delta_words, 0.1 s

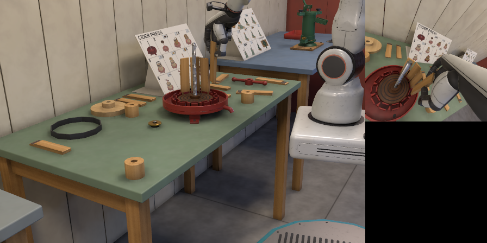R 112 330 1634, -6 100 3, -37 -6 93, 17, tips 24 39 154, 25 92 156, 9 64 90, -14 60 81, -31 59 73. Base. Camera 1302, -1 34 94, 100 3 0

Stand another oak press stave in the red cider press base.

R right 13 down 13 away 13 tipnear 1 ccw 4 tipleft 2 close 15t500505498i501495498m500500499r500500499l500500499 B500500500
